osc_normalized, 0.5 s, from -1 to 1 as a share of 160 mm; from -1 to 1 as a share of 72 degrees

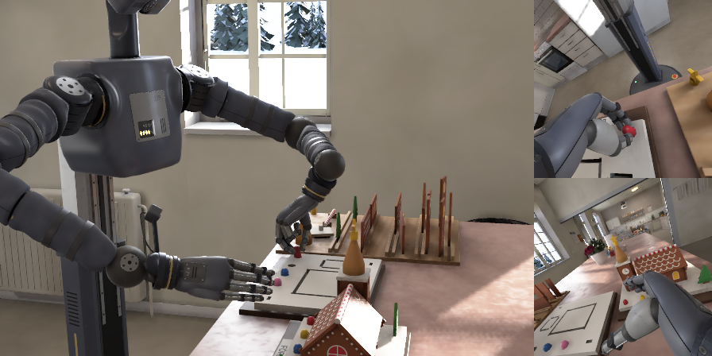R 533 -234 1024, 13 89 -44, 98 -4 20, 96, tips 15 -12 123, 21 106 124, 4 106 125, -13 107 122, -28 104 102. L 432 152 953, 10 7 -99, 81 57 12, 10, tips 15 -33 124, 24 -58 125, 6 -58 125, -11 -42 56, -22 -42 51. Base. Camera 1211 -1239 1480, -51 83 -22, 85 52 -2

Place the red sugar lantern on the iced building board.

[0.000, 0.000, 0.000, 0.000, 0.000, 0.000, -1.00, 0.000, 0.000, 0.000, 0.000, 0.000, 0.000, 0.000, 0.000, 0.000, 0.000, 0.000, 0.000, 0.000, 0.000, 0.000, 0.023, 0.016, -0.058, -0.063, 0.087, 0.000, 1.00, 0.000, 0.000, 0.000, 0.000, 0.000, 0.000, 0.000, 0.000, 0.000, 0.000, 0.000, 0.000, 0.000, 0.000, 0.000, 0.000, 0.000, 0.000]
